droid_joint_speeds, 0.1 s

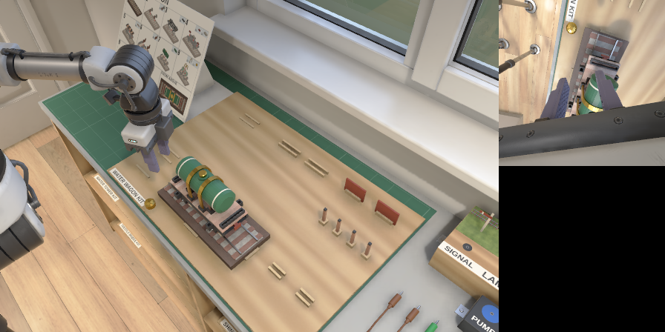R joints -80 96 83 139 -99 -90 11, 551 58 189, 0 0 -100, 94 35 0, 39. Torso joints 643. Base. Camera 236 -476 817, 49 44 -75, 62 -78 -5

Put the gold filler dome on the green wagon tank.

[-0.40, -0.20, 0.44, 0.13, 0.48, 0.14, -0.40, 0.64, 0.000, 0.000, 0.000, 0.00]
